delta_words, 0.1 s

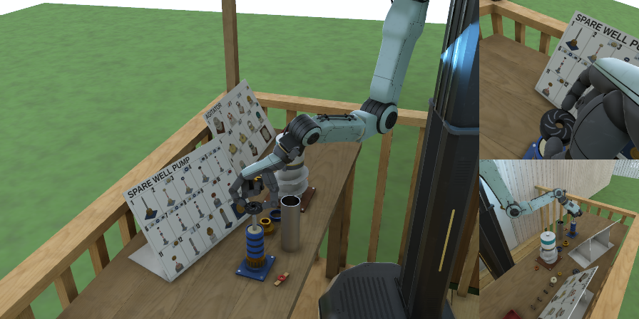R 6 774 1067, -10 92 -38, -97 0 26, 28, tips 22 24 129, 22 89 131, 8 54 76, -14 51 68. Base. Camera 994, -2 50 87, 100 4 0

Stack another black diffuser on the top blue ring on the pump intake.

R right 1 down 2 tipleft 1 close 15t500508497i501491497m500500500r500499501 B500500500
